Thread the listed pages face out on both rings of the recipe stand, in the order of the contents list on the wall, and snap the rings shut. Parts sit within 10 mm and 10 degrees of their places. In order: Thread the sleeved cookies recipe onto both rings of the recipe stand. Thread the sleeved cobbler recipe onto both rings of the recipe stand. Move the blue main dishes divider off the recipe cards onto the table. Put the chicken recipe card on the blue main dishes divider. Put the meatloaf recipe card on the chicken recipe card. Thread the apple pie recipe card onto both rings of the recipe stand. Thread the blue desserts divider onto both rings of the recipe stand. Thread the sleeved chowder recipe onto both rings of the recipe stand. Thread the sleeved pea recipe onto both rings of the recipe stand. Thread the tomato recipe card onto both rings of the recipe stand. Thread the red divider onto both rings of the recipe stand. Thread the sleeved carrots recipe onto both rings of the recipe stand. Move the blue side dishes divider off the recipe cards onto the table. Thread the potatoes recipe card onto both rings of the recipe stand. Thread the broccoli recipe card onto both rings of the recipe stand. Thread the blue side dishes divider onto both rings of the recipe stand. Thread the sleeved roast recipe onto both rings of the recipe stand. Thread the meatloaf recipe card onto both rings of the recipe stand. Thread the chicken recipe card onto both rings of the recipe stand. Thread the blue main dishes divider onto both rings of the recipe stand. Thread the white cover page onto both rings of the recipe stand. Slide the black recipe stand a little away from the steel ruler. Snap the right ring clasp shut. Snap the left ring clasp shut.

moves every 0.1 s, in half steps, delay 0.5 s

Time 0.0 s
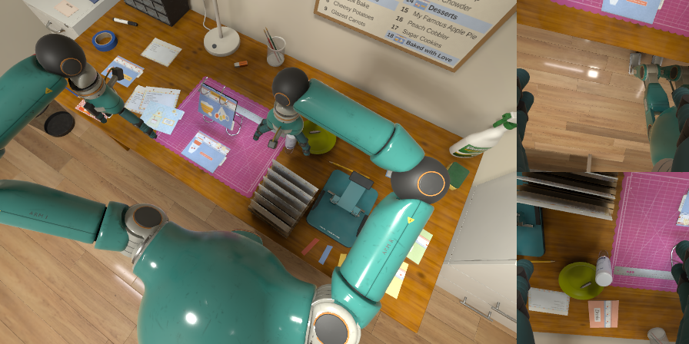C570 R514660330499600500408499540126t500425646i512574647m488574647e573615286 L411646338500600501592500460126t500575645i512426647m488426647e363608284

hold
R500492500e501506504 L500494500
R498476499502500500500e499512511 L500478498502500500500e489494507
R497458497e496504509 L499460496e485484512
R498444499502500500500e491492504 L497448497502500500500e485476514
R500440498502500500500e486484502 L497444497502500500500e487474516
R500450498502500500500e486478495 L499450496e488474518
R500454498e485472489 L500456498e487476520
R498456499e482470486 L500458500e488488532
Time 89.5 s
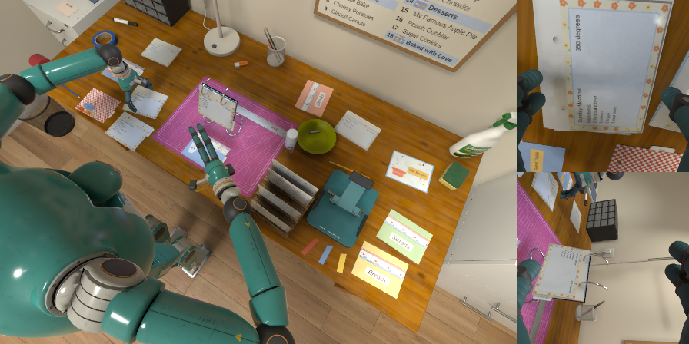C570 R457668333453515587502402518119t500431646i512567647m488567647e503641211 L371727421500600500466500406109t500564645i512438646m488437646e309661379

L500528500502500500500
L500518500
L500510500
L500506500
L500506500
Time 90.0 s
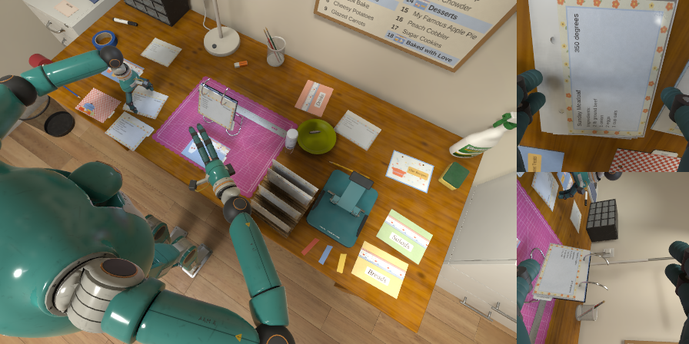C570 R457668333453515587502402518119t500431646i512567647m488567647e503641211 L370730421500600500466500406109t500564645i512438646m488437646e310662378

hold
Li500500501
hold
Lm500501501
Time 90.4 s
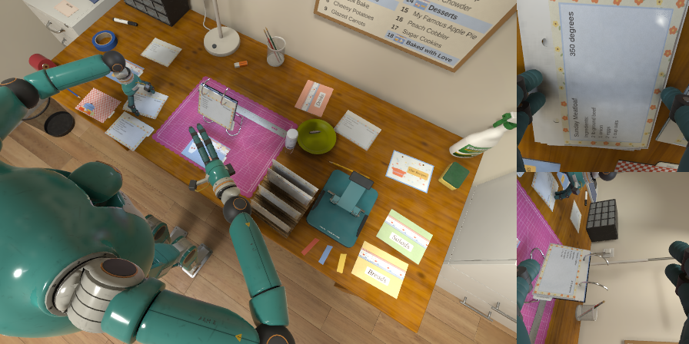C570 R457668332453515587502402518119t500431646i512567647m488567647e503641211 L370734421500600501466501406109t500564645i512438646m488437646e310664377

hold
L498504500
hold
L498502500t500499501
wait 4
Lt500499500i500500499m500501500
hold
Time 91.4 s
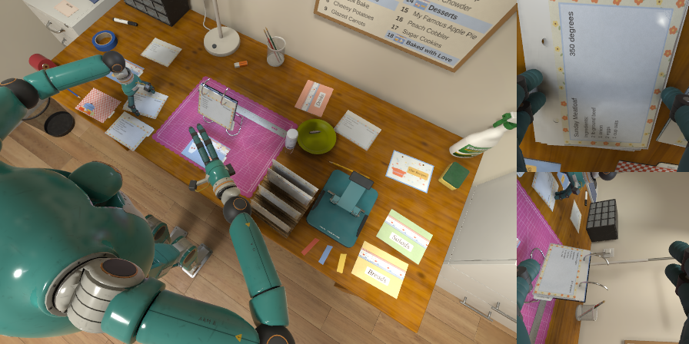C570 R457668332453515587502402518119t500431646i512567647m488567647e503641211 L370734421500600501466501406109t500564646i512438647m488437647e310664377

L500502498
hold
L500504498
hold
Li500500501
hold
Lt500500499m500502500
Li500501500
hold
L500502500i500507500m500507500
L500502500500498498500i500512500m500513500
Li500513500m500513500
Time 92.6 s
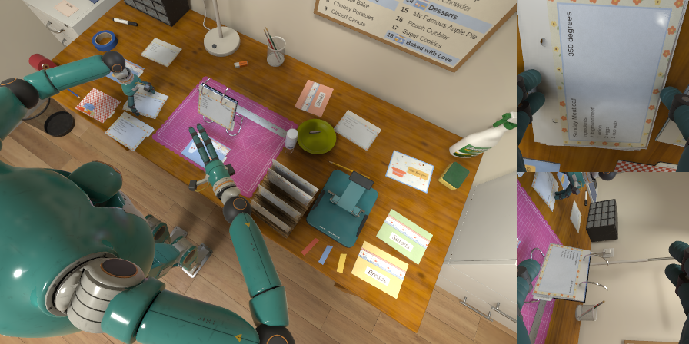C570 R457668332453515587502402518119t500431646i512567647m488567647e503641211 L370734420500600501466501406109t500563645i512437647m488437646e310664377

L500504500t500499501i500513500m500499500
Lt500497501i500501500m500501500
Lt500493502i500502501m500503501
Lt500489502i500504501m500508501
Lt500486502i500508501m500511501
L498502499
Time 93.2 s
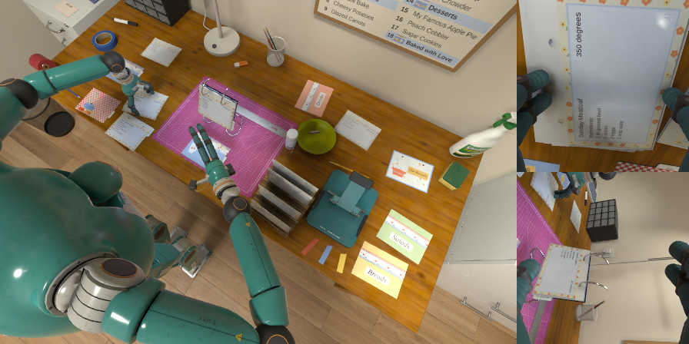C570 R457668332453515587502402518119t500431646i512567647m488567647e503641211 L370734421501600501467502406102t500565644i512446646m488446646e309664377

hold
L500504500
hold
hold
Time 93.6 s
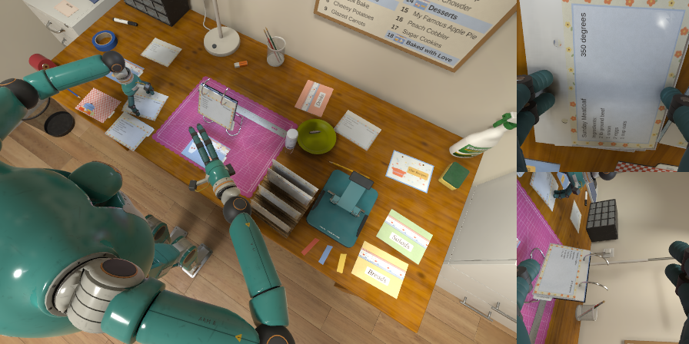C570 R457668332453515587502402518119t500431646i512567647m488567647e503641211 L370734421501600501467502406099t500563645i512447647m488447646e310664377

hold
hold
hold
hold
hold
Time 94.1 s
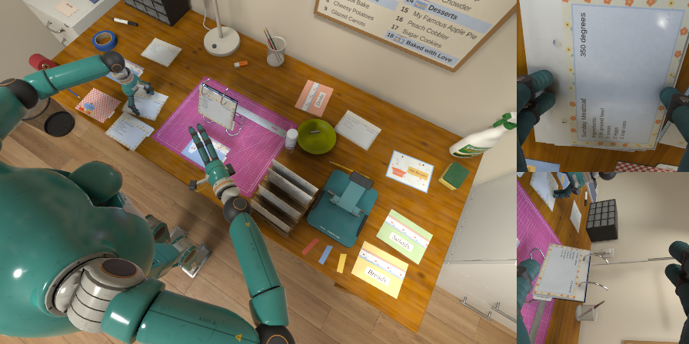C570 R457668332453515587502402518119t500431646i512567647m488567647e503641211 L370734421501600501467502406098t500563645i512447647m488447647e309664377

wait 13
L498498499
L498490499
L500482500
L501478498t500492500i500507500m500507500
L496468483498504500500t500494499i500506499m500506499
L489464464498506500500t500499498i500501499m500500499
L488478470498506500500t500499499m500498500
L495494487t500497499i500498500
Lt500498500i500501500m500501500
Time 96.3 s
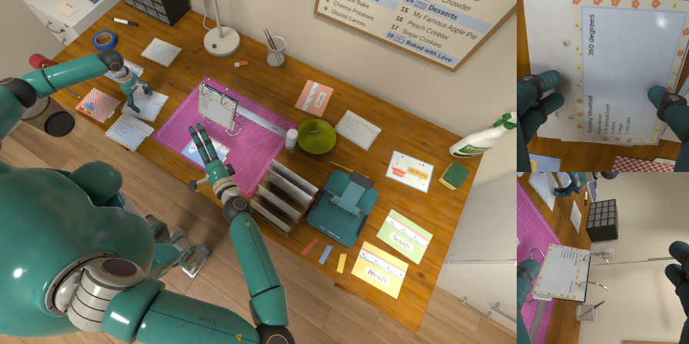C570 R457668333453515587502402518119t500431646i512567647m488567647e503641211 L370731420501600501467502406078t500551647i512455647m488456647e309663377

L500500502t500501500i500497500m500497500
L501506506500498500500t500510500i500488500m500489500
L505512513500496502500t500517500i500480500m500480500
L507510513t500516500
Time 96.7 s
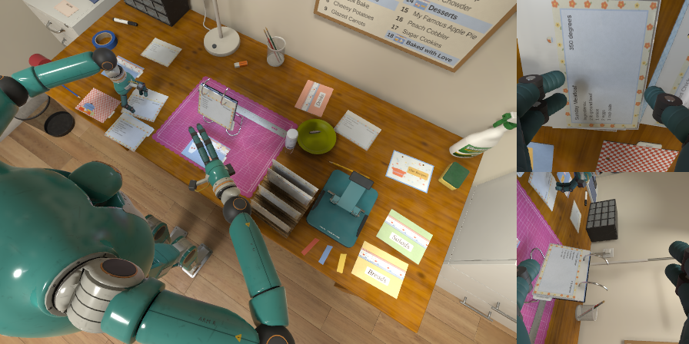C570 R457668332453515587502402518119t500431646i512567647m488567647e503641211 L368726415501600500463501407073t500547645i512457646m488458647e304660377

hold
Lt500504500
Lt500501500
hold
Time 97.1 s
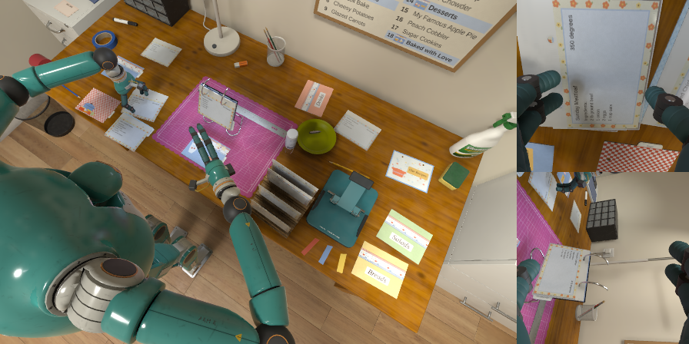C570 R457668332453515587502402518119t500431646i512567647m488567647e503641211 L369726416501600500464500407083t500551646i512451647m488451647e304661377

L500502500
L498512500500498500500
L496524499500496500500
L495530497502496500500
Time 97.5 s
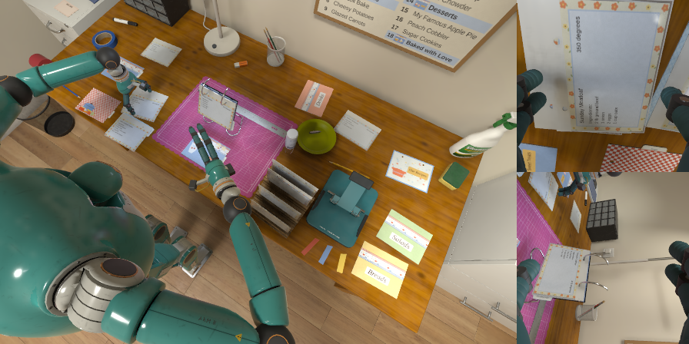C570 R457668333453515587502402518119t500431646i512567647m488567647e503641211 L369727417500600500465500406109t500564646i512438647m488438647e306661377

L498530499
L500522500
L500514500
L500508500
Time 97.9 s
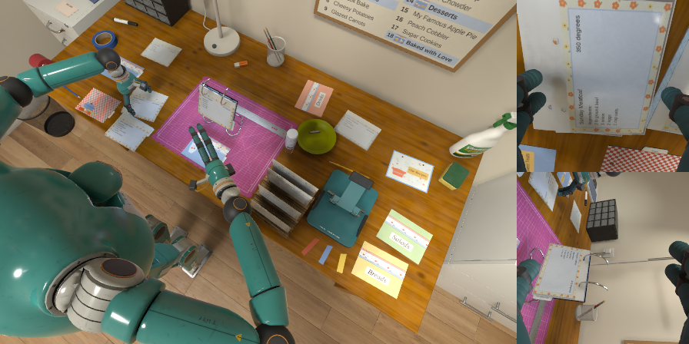C570 R457668333453515587502402518119t500431646i512567647m488567647e503641211 L369729417500600500466500406109t500564646i512438646m488438647e306662377

Lt500499500
hold
Lt500498500
hold
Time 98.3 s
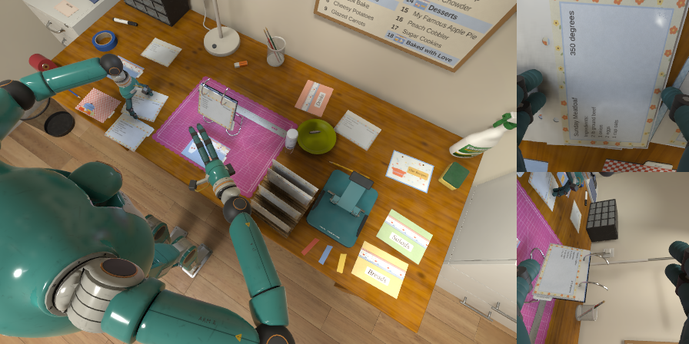C570 R457668333453515587502402518119t500431646i512567647m488567647e503641211 L369734417500600501467501406109t500564646i512438646m488438647e307664376

hold
L500506498t500493500i500507500m500507500
L500504498t500487500i500513500m500513500
L500502498t500491501i500513500m500513500
Lt500502501i500499501m500513501
Lt500500502i500503501m500503501
Lt500495502i500505501m500504501
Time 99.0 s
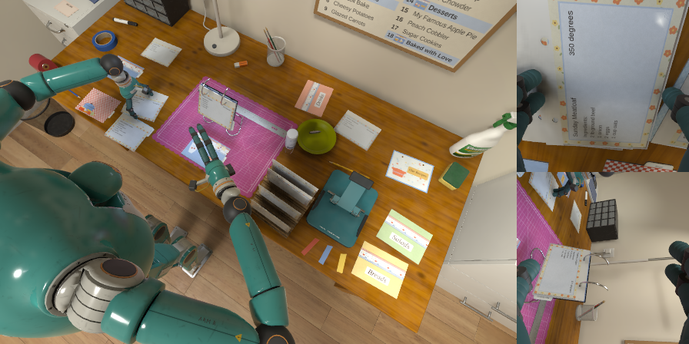C570 R457668332453515587502402518119t500431646i512567647m488567647e503641212 L369734417500600501467501406110t500565645i512437646m488437646e307664376

Lt500489502i500509501m500505501
Lm500506501
hold
hold
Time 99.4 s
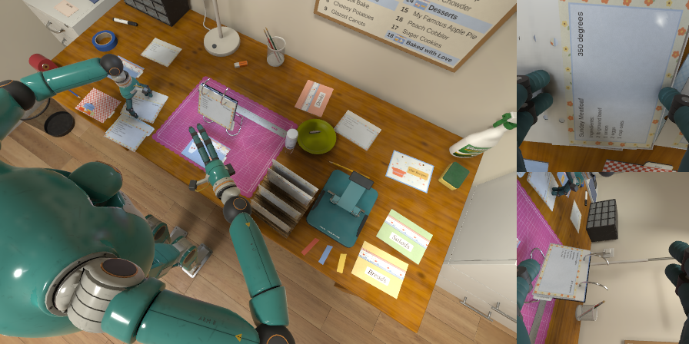C570 R457668333453515587502402518119t500431646i512567647m488567647e503641211 L369734417500600501467501406100t500562645i512444646m488446646e307664376

hold
L498502499
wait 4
L498498500
L498492500
L500484500
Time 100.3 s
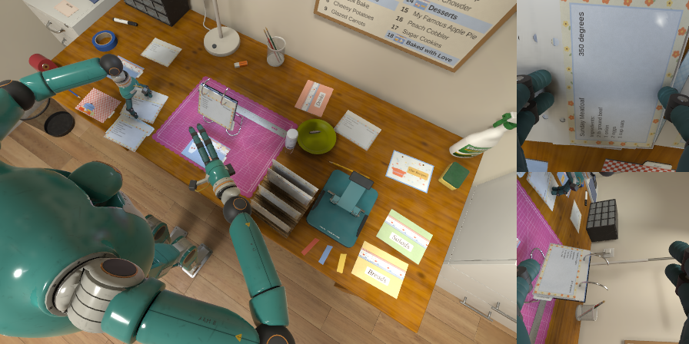C570 R457668332453515587502402518119t500431646i512567647m488567647e503641211 L369734417500600501467501406098t500561646i512446647m488445647e306664376

L501478498t500493500i500507500m500507500
L497468488500502498500t500494499
L491462473498506499500t500499498i500503499m500503499
L492476475t500500499i500499499m500499499
L497494488t500499499i500503499m500503499
Lt500496500i500502500m500502500
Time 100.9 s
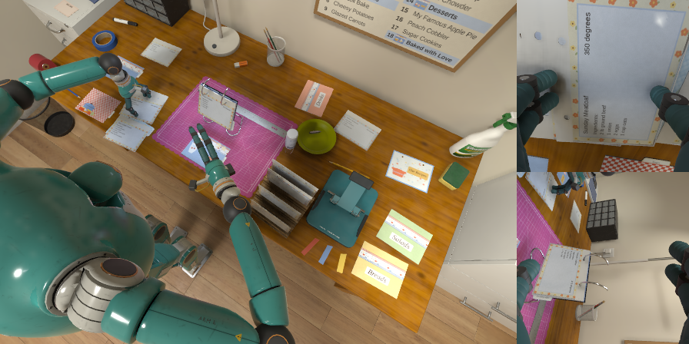C570 R457668333453515587502402518119t500431646i512567647m488567647e503641211 L368732417500600501467501406085t500553647i512451648m488451648e306663376

Lt500495500
L500500500t500504500i500496500m500496500
Li500493500m500493500
Li500495500m500495500
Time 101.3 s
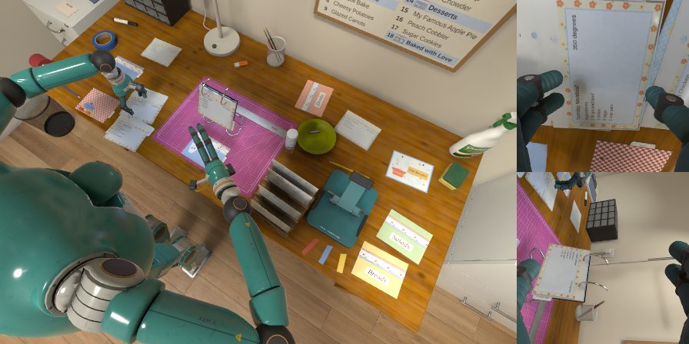C570 R457667332453515587502402518119t500431646i512567647m488567647e503641211 L367726413501600500465501406077t500549646i512455647m488455647e302661376

Lt500503500i500496500m500497500
Lm500498501
Li500498501
Li500498501m500498501
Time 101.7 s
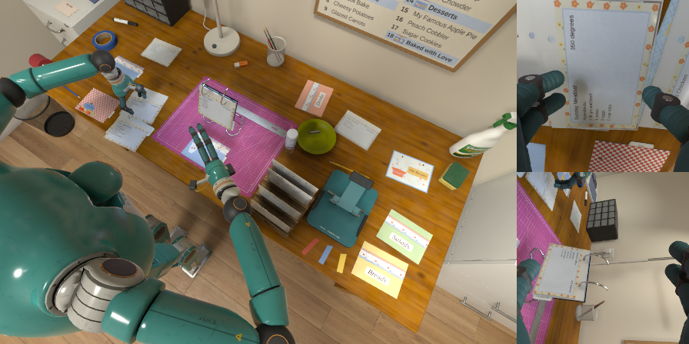C570 R457668333453515587502402518119t500431646i512567647m488567647e503641211 L367726413501600500465500406073t500546646i512457647m488456647e302661376

Li500498501m500497501
Li500497500m500497500
Li500497500m500497500
Li500497500m500497500
hold
Li500498500m500497500
Li500498500
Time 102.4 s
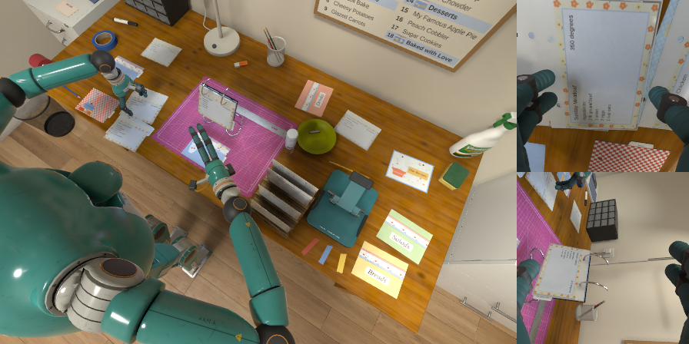C570 R457668333453515587502402518119t500431646i512567647m488567647e503641211 L367726413501600500465500406088t500552646i512448648m488447648e302661376

L500506498m500498500
L497516497500498502500i500498500m500498500
L497516497m500498500
Li500498500m500498500
Lm500498500
Lt500499500m500498500
Li500498500m500498500
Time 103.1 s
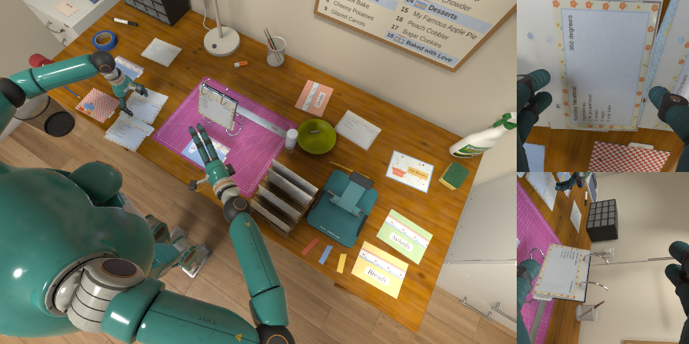C570 R457668333453515587502402518119t500431646i512567647m488567647e503641211 L367727412501600500465500406091t500552646i512444648m488443648e302661376

L498508499500498500500m500498500
L498520499m500498500
L500528498i500498500m500498500
L500528500m500498500
L500520502m500498500
Li500498500m500498500
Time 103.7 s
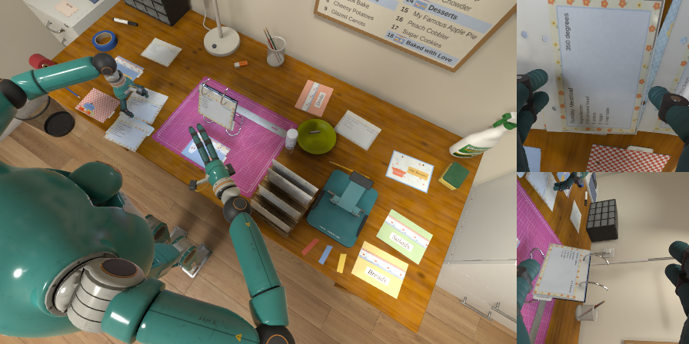C570 R457668333453515587502402518119t500431646i512567647m488567647e503641211 L367728412500600500465500406094t500552646i512442648m488440648e302662376

L498504499500500500500t500499500i500500501m500498500
Li500502501
Li500503502
Lt500499499m500498500
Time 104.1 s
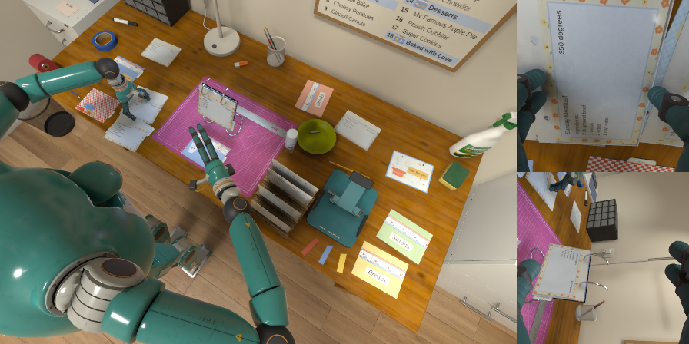C570 R457668333453515587502402518119t500431646i512567647m488567647e503641211 L367733412500600501466501406096t500551646i512439648m488437648e302664375

Li500502501
Lt500499500i500499501m500498500
Lt500499500i500497500m500497500
Li500495499
Li500493498m500497499
Li500492497m500496499
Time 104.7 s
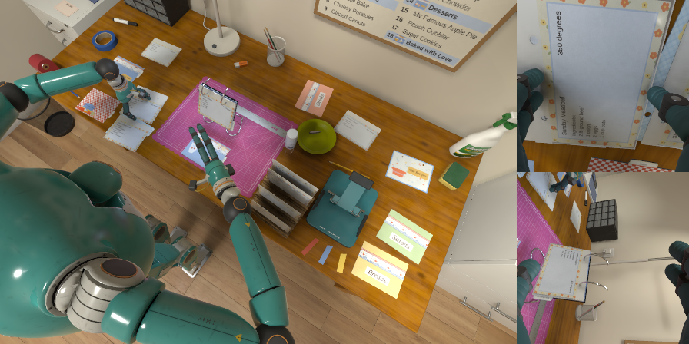C570 R457668332453515587502402518119t500431646i512567647m488567647e503641211 L367733412501600502466502406097t500550645i512438649m488433648e302664374

Lt500498500i500493498m500496499
Lt500498499i500495498m500497499
Li500499500
hold
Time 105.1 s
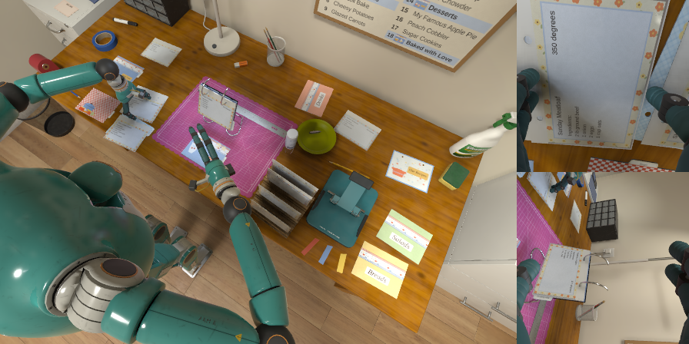C570 R457668332453515587502402518119t500431646i512567647m488567647e503641211 L367734412501600502466502406100t500549645i512434648m488430648e302664374

Lt500498499i500501501
Lt500499500m500501501
L502500500502500500500i500500501
L502502501
L500504502502502500500t500501501
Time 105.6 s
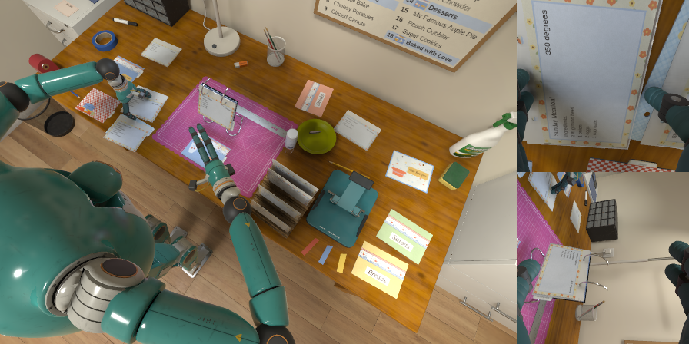C570 R457668333453515587502402518119t500431646i512567647m488567647e503641211 L366734412500600501466501406104t500547644i512426646m488425646e302665375

L500504500
Lt500499500
Lt500498500
Lt500498499m500500499
hold
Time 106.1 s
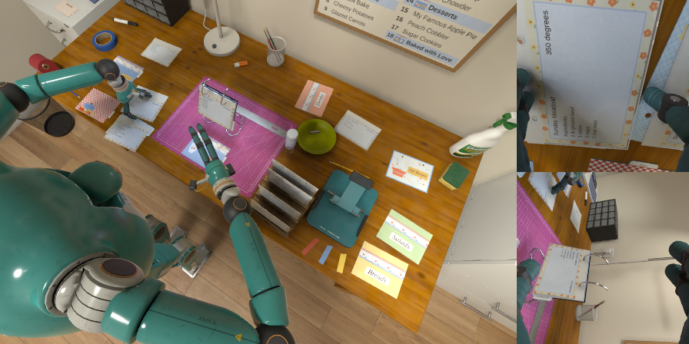C570 R457668332453515587502402518119t500431646i512567647m488567647e503641211 L367734412501600502466502406103t500547644i512426647m488426647e302665374

hold
Lt500498500i500497498m500501500
Lt500498500i500498498m500503500
Lt500498501m500505502
Lm500505501
Lt500498502i500499500m500506502
Lt500499502m500506502
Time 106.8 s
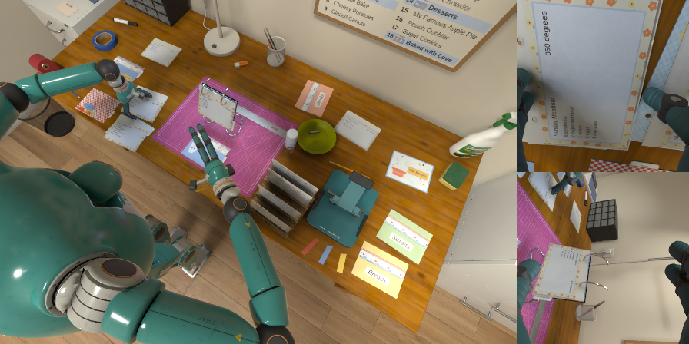C570 R457668332453515587502402518119t500431646i512567647m488567647e503641211 L367734412501600502465502406102t500546643i512426647m488426646e302665374

Lm500507501
Lt500500501m500505501
Lt500501499
Lt500503499
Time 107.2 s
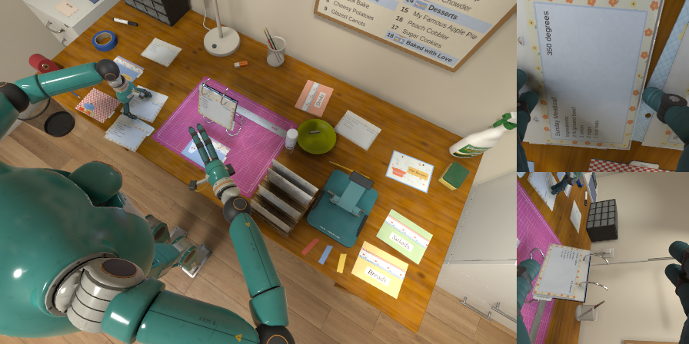C570 R457668332453515587502402518119t500431646i512567647m488567647e503641211 L367734412501600502465502406101t500545644i512424645m488431647e302665374

Lt500504498
Lt500504498
L500504500t500502499
L500498500t500499501
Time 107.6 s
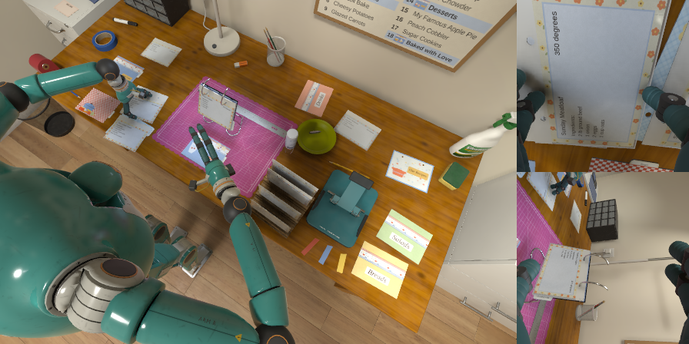C570 R457668332453515587502402518119t500431646i512567647m488567647e503641211 L367734412501600502465502406099t500546645i512424645m488436648e302664375

L500490500
L498484500
L500484500
hold
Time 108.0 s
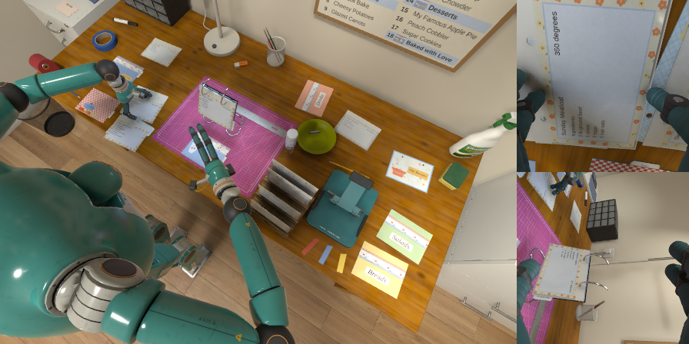C570 R457668332453515587502402518119t500431646i512567647m488567647e503641211 L367734412501600503465503406102t500550643i512424645m488436648e302665374

L500498500
L500500500
hold
Lt500512501i500507501m500497497
